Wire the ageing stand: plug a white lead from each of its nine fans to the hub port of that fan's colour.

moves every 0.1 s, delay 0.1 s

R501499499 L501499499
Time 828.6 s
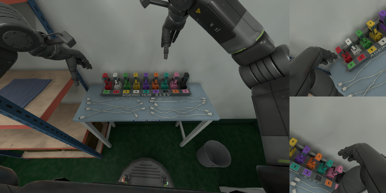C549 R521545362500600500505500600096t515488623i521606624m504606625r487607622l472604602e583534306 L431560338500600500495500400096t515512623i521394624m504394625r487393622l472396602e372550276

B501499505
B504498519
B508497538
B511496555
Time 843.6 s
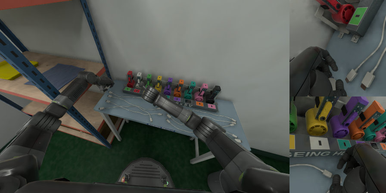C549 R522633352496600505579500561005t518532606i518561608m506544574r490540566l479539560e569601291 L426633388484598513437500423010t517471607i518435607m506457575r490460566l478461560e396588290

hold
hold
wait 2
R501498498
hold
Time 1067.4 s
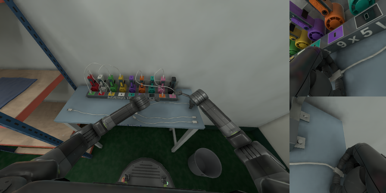C549 R584642354509599495553500585004t518533606i518561607m506544574r490540566l479539560e604603267 L485642351490600498529501404008t517469606i518437607m506457574r490460567l478461560e431611288

Rt500505500i501496501 Lt500495500i500504501
Ri500496501
Rt500499500i499500500 Lt500498500i500502501
Rt501505497i501495497m500500499r500500499l500500499 Lt501496497i501505497m500500499r500500498l501500499
R499502499t501512492i502489493m500500497r500500497l501500497 Lt501489494i502511494m500500497r500500497l501500497
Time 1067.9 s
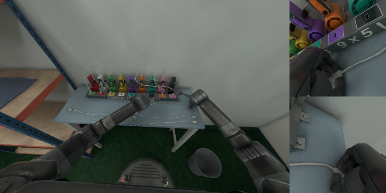C549 R584642355509599495553500585001t518535607i518559608m506544574r490540566l479539560e604603267 L485642351491600498529501404004t517466607i518439608m506457574r490460567l478461560e431611288

R499500499t502517489i503484490 Lt502483490i503516490
R499496499499499500500t502516490m500500497r500500497 L499497499t502484491i503515491m500500497r500500497l501500497
R499491499499498499500t502517490m500500497r500500497l501501497 L498492499499502500500t502483490i503517491m500500497r500500497l501500497
R497483497500494499500m500500497 L497485500500506501500m500500497
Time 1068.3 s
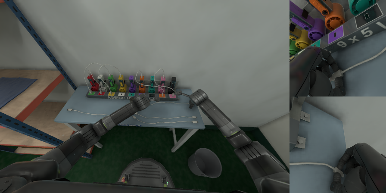C549 R584642354509599494553500585000t518536606i519558607m507544571r490540563l479539557e604603267 L485642351490600498529501404003t518466606i520440607m506457571r490460563l479461557e431611288

R495479493500490499500i502484490m500500497r500500497 L496480499500510501500m500500497r500500497l500500498
R493481489500486499500m500500497r500500497l500500498 L495481496500513501500m500500497r500500497l500500498
R491485486500484499500e517489489 L494485494500515501500
R489490483500482499500m500500497r500501497l500500498 L492489494500517501500m500500497r500499497l500499498
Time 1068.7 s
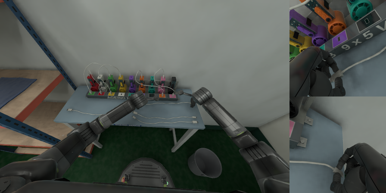C549 R582635352511599495542500591000t518536606i518558607m507544567r490540560l479540554e607600265 L484636350489599499518501402003t517466606i519440608m506457567r490460560l479461554e427609289

R488492482500482499500 L492492494500517501500e475492499
R486496480499481499500 L491495493501518501500
R486498479499481498500m500501498r499501499l500501499 L491498492501519502500m500499498r500499499l500499499
R486499478500480498500 L490499492500520502500
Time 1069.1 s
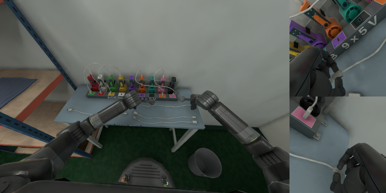C549 R578632345514599498518499598000t518536606i518558607m507544564r491541557l479540552e614597259 L481632348487599502494501400003t517466606i519440608m506457565r490459557l479460552e417606289

R487499479500482499500 L491499492500518501500
R491499487500488500500r500502499l500501499 L494499495500511500500i503517489m500499499r499499499l500499499
hold
hold
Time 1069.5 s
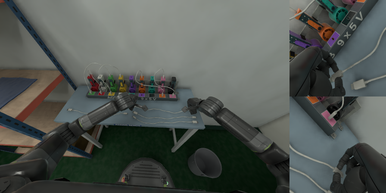C549 R573632338516599502494499600001t518536606i518558607m507545563r490542556l478541551e619593254 L478632346486599506471501404004t517466606i519440608m506455563r490459557l478459551e408603286

hold
hold
hold
R499506499500494497500 L498507499501506503500
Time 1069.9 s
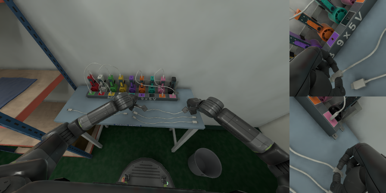C549 R573632338515599502493499600001t518536606i518558607m507545563r490543556l478542551e619593253 L478633346486599506470501404004t517466606i519440608m506455563r490458556l478458551e408603286

R498513498501488493500 L498514499502512506500
R498517497501485492500 L498518499503515508500
R498516498501486493500 L499516500503514507500
R499514499501488495500 L499514499502511506500
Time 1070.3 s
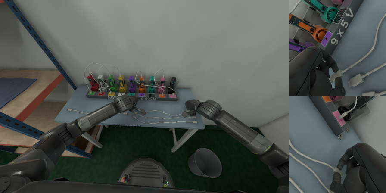C549 R573637338522597505480500598001t518536606i518558607m507545563r490543556l478542551e619593252 L478637346480598510458501409004t517466606i519440608m506455563r490458556l478458551e406603285

R498512499501491494500t501513492i503487493 L499511499502508505500t502487493i502513492r500499500
R498506499503495490500t500505498i501495498 L500506499505505509500t501495498i501505498
R498502499505498485500t500499500i500501500 L501502499508502513500t500501500i500499500r500501500
R498501499506500482500t500498500 L502501498510500516500t499501500r500501500
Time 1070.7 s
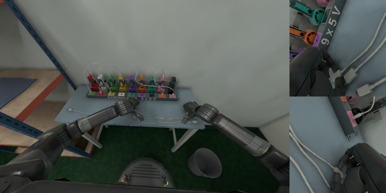C549 R573641338531595510468500595001t518536606i518558607m507545563r490543556l478542551e619594252 L477641346472595517447500415004t518466606i518440608m506455563r490458556l478458551e406603285

R498501499506500481500t500497500i500502500 L502501498510500517500t500502500i500497500
R498501499506500481500 L502501498510500517500t500502501
R499501499506500481500 L502501499510500517500e516502508
R499501499506501481500i500502501 L501501498511500517500t500501500i500499501
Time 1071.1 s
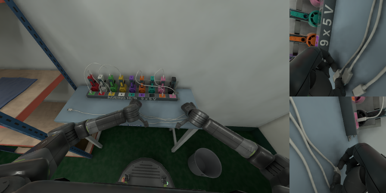C549 R573641338553583518467500594003t518534605i518560607m507545563r490543556l478542551e615599254 L477641347453583530447500415007t517468606i519438607m506455563r490459556l478458551e412605287

R499501500506501482500 L501501499510500516500i500499501
R499501500504500488500t501499502i499502501 L501501499506499510500t501501500
Rt501499502 L500501500503499504500i500499501
Lt501501500
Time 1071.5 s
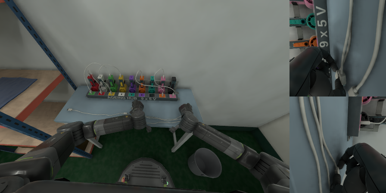C549 R573640338570567524467500595004t518534606i518561607m507545563r490543556l478542551e610603256 L477640347438567539447500415008t517469606i519438607m506455563r490459556l478458551e418605290

Rt500501502i500498501m500499512r500497510l501497509 Lt500498500i499501501m500502512r500501510l501503509
Rt500504501i501495501 Lt500495501i499504501
Ri501495500
Rt500501500i500497500 Lt501499500i500501500
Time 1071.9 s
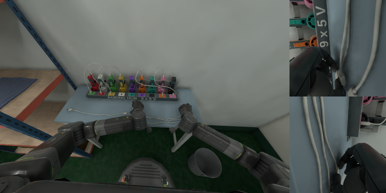C549 R573640338570567524467500594002t517535607i518560608m507543571r490541563l479539557e610603256 L477640347437567540447501415005t517468606i518439608m506457571r490460563l479461557e418605290

Rt501504496i501494496m500500499l500501499 Lt501495496i501506496m500499499r500500499l500500499
Rt502511492i502488492m500500497r500500497l500500498 Lt502488492i502512492m500500497r500500497l501500497
Rt503517489i504484489l501500497 Lt503483490i504517490
Ri503485491m500500497l501500497 Lm500500497r500500497l501499497
